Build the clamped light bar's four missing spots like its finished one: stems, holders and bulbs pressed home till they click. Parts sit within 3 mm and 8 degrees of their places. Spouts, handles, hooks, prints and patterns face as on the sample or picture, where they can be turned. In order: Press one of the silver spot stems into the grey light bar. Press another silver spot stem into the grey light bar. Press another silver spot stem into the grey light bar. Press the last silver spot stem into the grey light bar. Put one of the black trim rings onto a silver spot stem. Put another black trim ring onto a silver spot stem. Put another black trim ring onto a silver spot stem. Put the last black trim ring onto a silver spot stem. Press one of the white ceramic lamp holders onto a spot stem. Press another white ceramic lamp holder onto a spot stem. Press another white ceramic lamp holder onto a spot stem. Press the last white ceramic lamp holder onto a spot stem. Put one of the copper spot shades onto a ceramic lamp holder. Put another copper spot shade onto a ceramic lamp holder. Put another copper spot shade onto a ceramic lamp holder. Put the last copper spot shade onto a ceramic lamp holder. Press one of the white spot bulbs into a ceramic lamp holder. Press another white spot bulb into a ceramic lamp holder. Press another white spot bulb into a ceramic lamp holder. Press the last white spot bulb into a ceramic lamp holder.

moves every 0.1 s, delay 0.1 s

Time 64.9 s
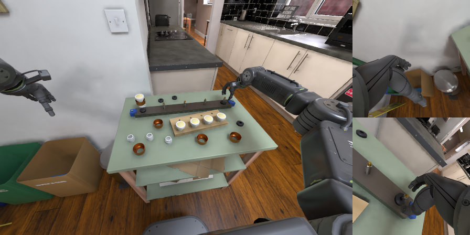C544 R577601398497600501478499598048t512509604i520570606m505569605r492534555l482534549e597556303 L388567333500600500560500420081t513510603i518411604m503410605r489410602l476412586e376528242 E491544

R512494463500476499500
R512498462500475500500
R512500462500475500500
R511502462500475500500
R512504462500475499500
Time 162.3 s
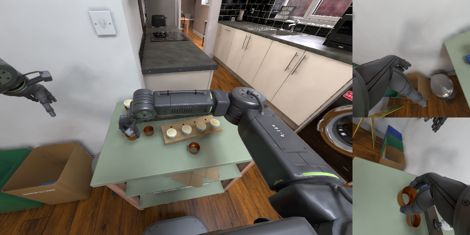C544 R455597328500600500410500544045t513509605i520566605m505566605r492534549l482534544e551556318 L388568333500600500560500420081t513510603i518411604m503410605r489410602l476412586e376528243 E491544

R522488561
R522491562
R521495562r499501499
R521498561
R520501558
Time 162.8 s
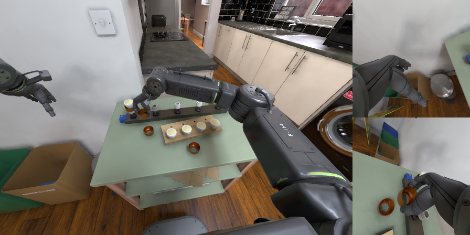C544 R463592353500600500410500544045t513509605i520566605m505566605r492535548l482535543e554555318 L388567333500600500560500420081t513510603i518411604m503410605r489410602l476412586e376528242 E491544

R518504551
R515507541
R511509529
R508509518e490501500
hold
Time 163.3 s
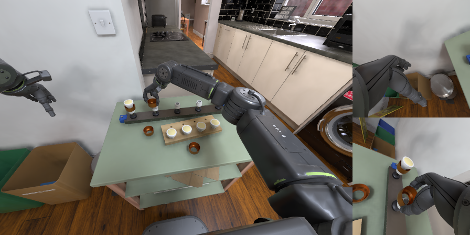C544 R470593374500600500410500544045t513509605i520566605m505566605r491535547l482535543e549557318 L388568333500600500560500420081t513510603i518411604m503410605r489410602l476412586e376528242 E491544

hold
hold
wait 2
R500500499
R500502499
R500504499
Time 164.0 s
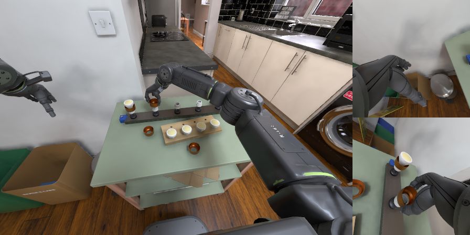C544 R471595376500600500410500544045t513509605i520566605m505566605r491535547l482535543e548557318 L388568333500600500560500420081t513510603i518411604m503410605r489410602l476412586e376528242 E491544

R500505499
R501506499
R501506499
R501506499
R501505499
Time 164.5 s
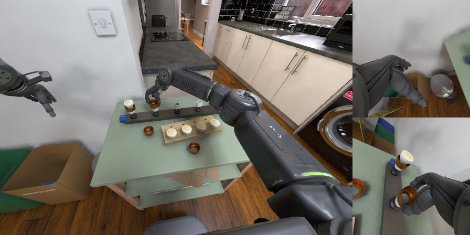C544 R470598376500600500410500544045t513509605i520566605m505566605r491535547l482535543e548558318 L388568333500600500560500420081t513510603i518411604m503410605r489410602l476412586e376528242 E491544

R501504499
hold
hold
Rt500512499r500501500
Rt500506500i499497500m500497500
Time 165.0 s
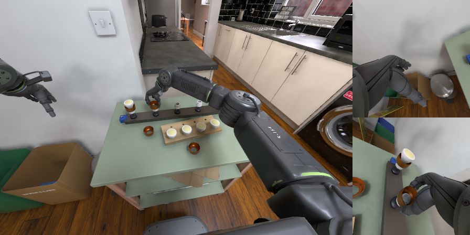C544 R470599376500600500410500544048t513507605i520567605m505567606r491535547l482535543e548559318 L388568333500600500560500420081t513510603i518411604m503410605r489410602l476412586e376528242 E491544

R501499499t500499500i500501500m500501500r500499500
Rr500499500
Rt500499500i500502500m500502500
Rt500498500i500502500m500502500
Rt500497500i500503500m500503500
Rt500494500i500508500m500508500r500500501l500499501
Rt500497500r500499505l500498504
Rr500499504l500499503
R501495499l501499505
R501487499r500500502
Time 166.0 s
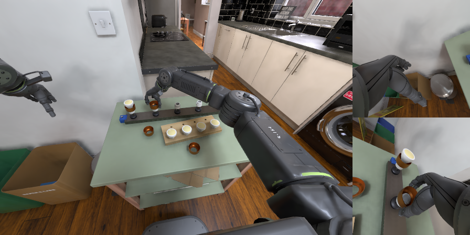C544 R470599376500600500410500544061t513502605i520576605m505576606r492534551l482534546e548559318 L388568333500600500560500420081t513510603i518411604m503410605r489410602l476412586e376528242 E491544

R500480491l501499503
R498478478r500500502
R495483461r500500502l500500501
R492494447
R491508440499500500500r500500502e522502499
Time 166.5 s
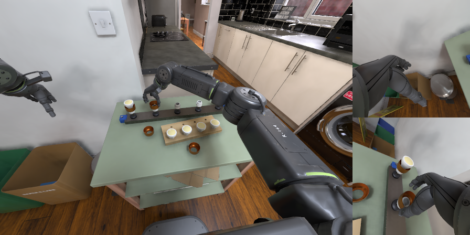C544 R469593371500600501410500544062t513502605i520577605m505576606r492534554l482533549e551556318 L388568333500600500560500420081t513510603i518411604m503410605r489410602l476412586e376528242 E491544

R491523439e517507499
R492534447e511511499
R494540460
R497538475
R499533486
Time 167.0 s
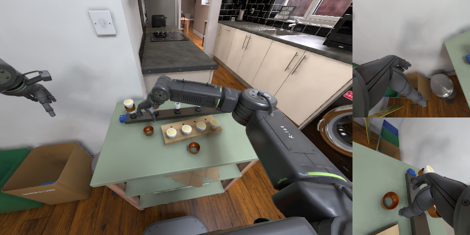C544 R465601350500600501411500545062t513502605i520577605m505576606r492534556l482533550e558558318 L388567333500600500560500420081t513510603i518411604m503410605r489410602l476412586e376528243 E491544

R500523493
hold
hold
hold
hold
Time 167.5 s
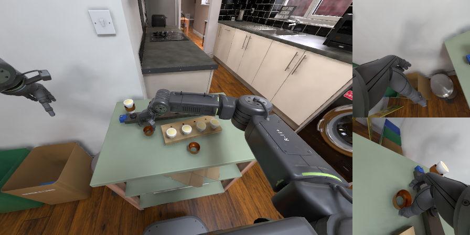C544 R465610346500600500410500544062t513502605i520577605m505576606r492534556l482533550e558563318 L388567333500600500560500420081t513510603i518411604m503410605r489410602l476412586e376528242 E491544

R501508499t500501500i499498500m500498500
R502516499t500502500
R502521499t500507500i499496500m500496499r500500498l500500499
R501518499500500501500t499499500i500499500m500500499r500501500l501500500
R501512499t500504500i500497500m500498500r500500499l501500500
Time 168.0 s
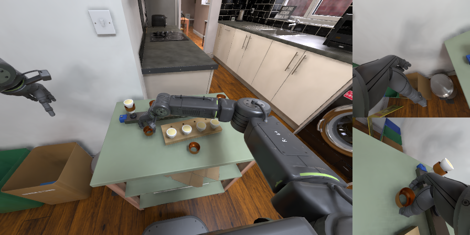C544 R465615346500600500410500544055t513506605i519574605m505573605r492534555l482533549e558565317 L388567333500600500560500420081t513510603i518411604m503410605r489410602l476412586e376528242 E491544

Rt500498499i501501500m500501500r500500501l500500501
hold
Rt500498500i500502500
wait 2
Rt500505500i500495500m500495500
hold
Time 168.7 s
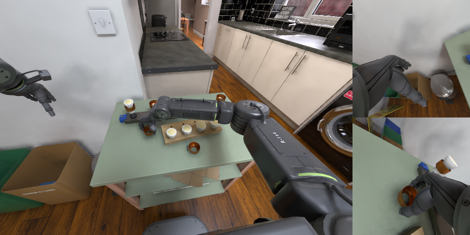C544 R465617346500600500410500544057t513504605i520574605m505574605r492534556l482533550e558567317 L388567333500600500560500420081t513510603i518411604m503410605r489410602l476412586e376528242 E491544

Ri500495500m500495500
Rt500504500i500495500m500495500
Rt500504500i500495500m500495500
Rt500501500i500499500m501500500
Rt500506500i500499500m500499500r500500499l500500499
Rt500512499i500497499m500497499r500500497l500500498
Rt501513499i499495500m500495499l501500498
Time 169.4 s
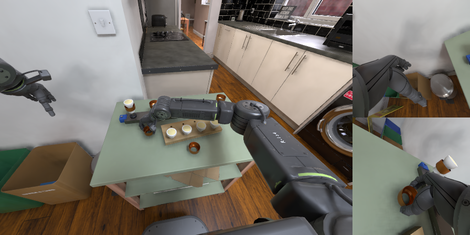C544 R465617346500600500410500544047t513509605i520568605m505568605r492534555l482533550e558567317 L388567333500600500560500420081t513510603i518411604m503410605r489410602l476412586e376528242 E491544

Rl501500498
R501496499t501512499i499492500m500493499r500500498l501500498
R501490499r500500498
R503480501r500500498l500500498
R505468503
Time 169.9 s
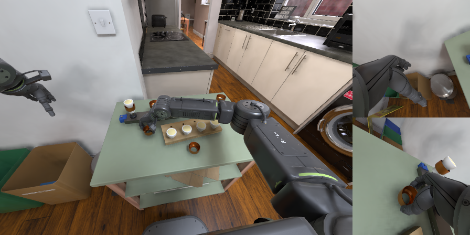C544 R465616346500600500410500544045t513510605i520568606m505568605r492534551l483533547e558567317 L388567333500600500560500420081t513510603i518411604m503410605r489410602l476412586e376528242 E491544

R511456508500499500500t501513498i499494499r500500498l500500498
R518448515500498500500e512472501
R528446525500496500500
R537451533500495500500r500501498l500501499
R543460539500494500500
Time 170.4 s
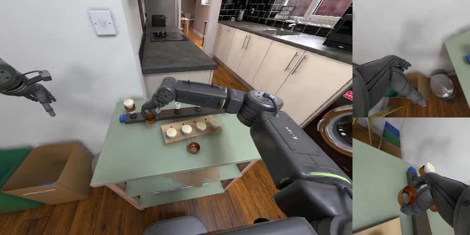C544 R471598352500600500409500542045t513510604i520568605m505568605r492533549l482533545e562559318 L388568333500600500560500420081t513510603i518411604m503410605r489410602l476412586e376528242 E491544

R548470543500494500500
R551480546500493500500
R553490548500493500500r499501499l500501499
R550499546501493500500
R544508540501494500500
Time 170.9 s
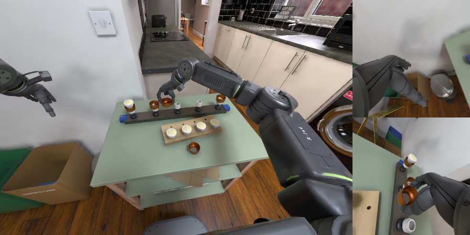C544 R490589370500600499406500534045t513510604i520568605m505568605r492535547l482535543e569556316 L388568333500600500560500420081t513510603i518411604m503410605r489410602l476412586e376528242 E491544

R534515530
R523519519500497499500
R513516510
R507510504
R503504501501500500500
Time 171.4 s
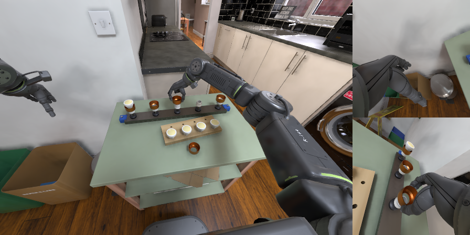C544 R502594380500600499404500528045t513510604i520568605m505568605r491535547l482535543e568559316 L388568333500600500560500420081t513510603i518411604m503410605r489410602l476412586e376528242 E491544

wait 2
R501499499
hold
R501500498
R500502498
R500504498
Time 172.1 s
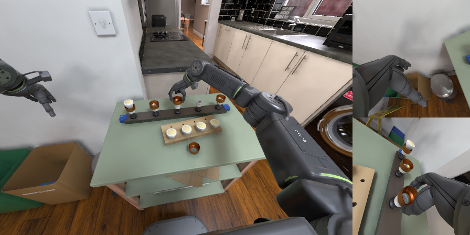C544 R502595381500600500404500528045t513510604i520568605m505568605r491535547l482535543e568560316 L388568333500600500560500420081t513510603i518411604m503410605r489410602l476412586e376528242 E491544

R500505498
R501506498
R501506499e499500500
R501507499
R501507499
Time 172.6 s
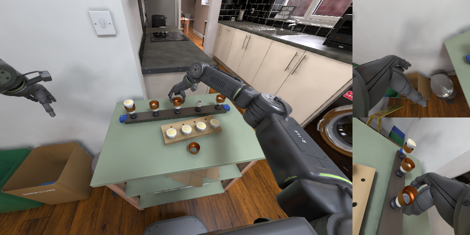C544 R502597380500600500404500528045t513510604i520568605m505568605r491535547l482535543e568561316 L388568333500600500560500420081t513510603i518411604m503410605r489410602l476412586e376528242 E491544

R501507499
hold
hold
hold
R501500499
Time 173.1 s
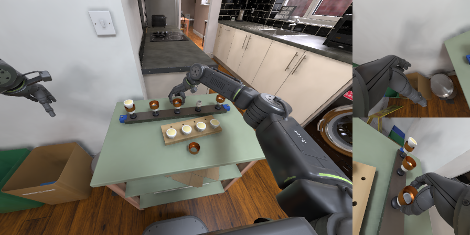C544 R502599380500600500404500528045t514510604i520568605m505568605r491535547l482535543e568561316 L388568333500600500560500420081t513510603i518411604m503410605r489410602l476412586e376528242 E491544

hold
Rt499509499i500496499m500495499r500501500
R501499499t500503500i500499500m500499500r500501500
Rt500499500i500501500m500501500r500499500
R501498499t500499500i500501500m500501500r500499500
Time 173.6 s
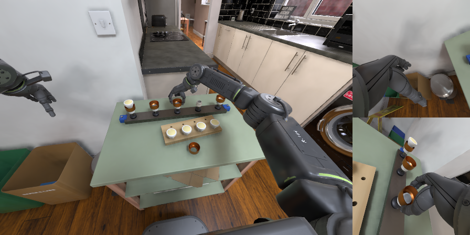C544 R502599380500600500404500528046t513509604i520568605m505568605r491536547l482535543e568561316 L388568333500600500560500420081t513510603i518411604m503410605r489410602l476412586e376528242 E491544

Rt500498500i500502500m500502500
Rt500498500i500503500m500503500
R501499499t500494500i500506500m500506500r500500501l500500501
Ri500506500m500506500r500498502l501498502
Rr500499505l500498505
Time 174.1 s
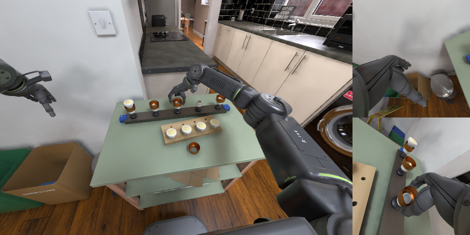C544 R502599380500600500404500528056t513505604i520574605m505574605r491535548l482535543e568561316 L388568333500600500560500420081t513510603i518411604m503410605r489410602l476412586e376528242 E491544

Rt499499500l500499503
R501495499r500500503l500500502
R501487499r500500502l501500501
R503481491l501500501
R507478478r500500502l500500501
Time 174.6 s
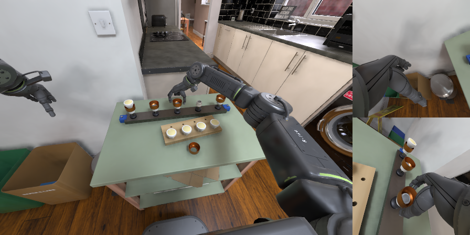C544 R502597380500600500404500528061t513502604i520576605m505576605r492533553l482533548e568560316 L388568333500600500560500420081t513510603i518411604m503410605r489410602l476412586e376528242 E491544

R512481463l500500501
R517487450r500500502l500500501
R520494441l500500501e550498480
R521499437e552499475
R521503436e547500474
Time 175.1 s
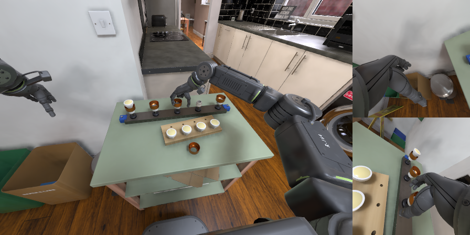C544 R507591364500600501404500529061t512502604i520576605m505576605r492533555l482533549e582559311 L388568333500600500560500420081t513510603i518411604m503410605r489410602l476412586e376528242 E491544

R521506436l501500501e544501472
R520510436
R520514437
R519519439
R519525441
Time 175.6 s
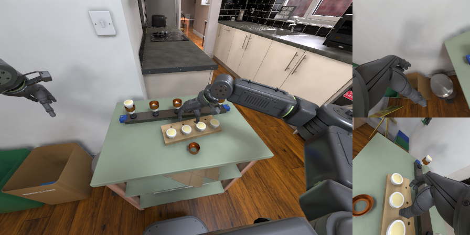C544 R514595339500600501404499529061t512502604i520576605m505576605r492533556l482533550e601559300 L388568333500600500560500420081t513510603i518411604m503410605r489410602l476412586e376528243 E491544

R516530449
R513534459
R509533472
R505529484
R502520492
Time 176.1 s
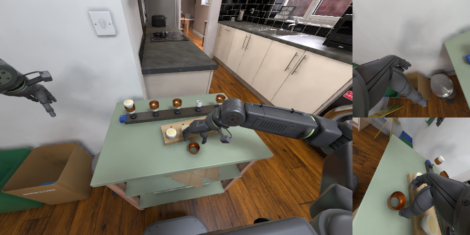C544 R520607322500600500404500529061t512502604i520576605m505576605r492533556l482533550e611562289 L388568334500600500560500420081t513510603i518411604m503410605r489410602l476412586e376528243 E491544

hold
R501504498
hold
hold
hold
R500508499t500502500i500499500m500499500
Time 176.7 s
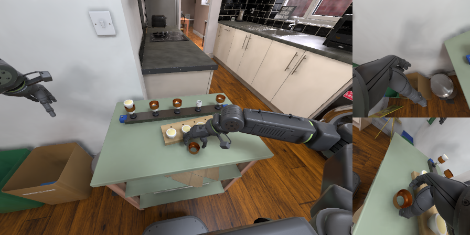C544 R520611321500600500404500528061t512502604i520576605m505576605r492533556l482533550e611564287 L388568334500600500560500420081t513510603i518411604m503410605r489410602l476412586e376528243 E491544

R500516499t500507500i500497500m500497500r500500499l500500499
R500520499t500501500i500498500m500498500r500501500l500499500
R501517499
R501511499
hold
